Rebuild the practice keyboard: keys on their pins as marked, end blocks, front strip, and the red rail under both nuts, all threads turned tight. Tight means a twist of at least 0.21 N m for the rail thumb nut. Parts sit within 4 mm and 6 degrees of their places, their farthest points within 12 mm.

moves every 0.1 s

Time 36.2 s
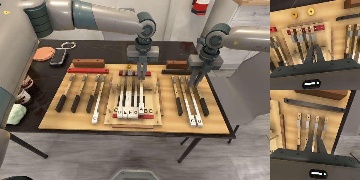C551 R573630360500600500600500496016e635544306 L507624368500600500600500497011e427538344 E502551

hold
R499501500500500500507 L499499499500500499500
R499504500 L499500499
R498509500 L499503499
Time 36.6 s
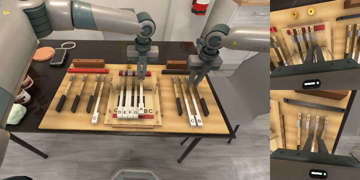C551 R572631360500600500600500496023e635544306 L507624368500600500600500497011e427538344 E502551

R498514500 L499506499
R499516500 L499509499
R499516499 L500511499
R499512499 L500513499
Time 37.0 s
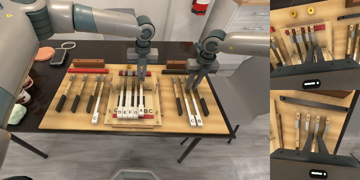C551 R572637360500600500600500496023e635547307 L507628368500600500600500497011e427540344 E502551

R499508499 L499513499
R499504499 L499512499
L499509499
L499505499
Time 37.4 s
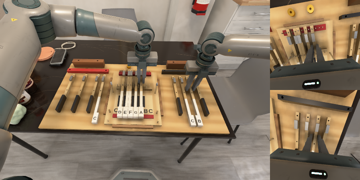C551 R572639360500600500600500496023e635548307 L507632368501600500600499497011e427542345 E502551

hold
hold
hold
R500499499500500500477 L499499499500500500510
L499499499500500500505
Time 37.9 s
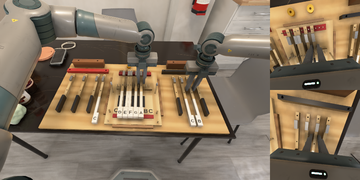C551 R572639360500600500600500496012e635548307 L507632368501600500600499497021e427543345 E502551

hold
hold
R499495500 L499496499
R499488500 L499490499
R499479500 L499482499e500490499
